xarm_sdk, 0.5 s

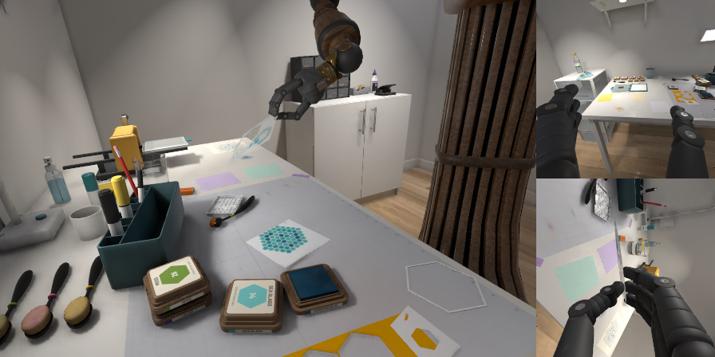R 295 -573 934, 50 -70 -51, 29 -42 86, 0, tips 0 -11 145, 23 3 146, 0 3 146, -23 3 147. L 666 260 1021, 82 -57 -7, -57 -80 -18, 126, tips 0 76 145, 23 -74 147, 0 -74 147, -23 -74 147. Camera 1001 -297 1043, -85 -38 -37, -38 92 -7
right.set_servo_cartesian([295.5, -573.4, 933.7, 120.6, -0.1, 35.4])
right.set_gripper_position(0)
right.move_thumb(0.0, -10.8, 144.5)
right.move_index(23.0, 3.3, 146.2)
right.move_middle(0.0, 3.1, 146.3)
right.move_ring(-23.0, 2.9, 146.5)
left.set_servo_cartesian([666.0, 260.0, 1021.2, -111.4, -79.0, -103.8])
left.set_gripper_position(850)
left.move_thumb(0.0, 75.8, 144.9)
left.move_index(23.0, -74.1, 146.5)
left.move_middle(0.0, -74.1, 146.5)
left.move_ring(-23.0, -74.1, 146.5)

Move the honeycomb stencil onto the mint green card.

right.set_servo_cartesian([259.0, -596.9, 887.7, 120.4, 0.0, 29.1])
right.set_gripper_position(1)
right.move_thumb(0.0, -4.8, 141.5)
right.move_index(23.0, -1.0, 144.3)
right.move_middle(0.0, -1.0, 144.5)
right.move_ring(-23.0, -0.9, 145.0)
left.set_servo_cartesian([665.6, 260.1, 1021.5, -111.5, -79.0, -103.8])
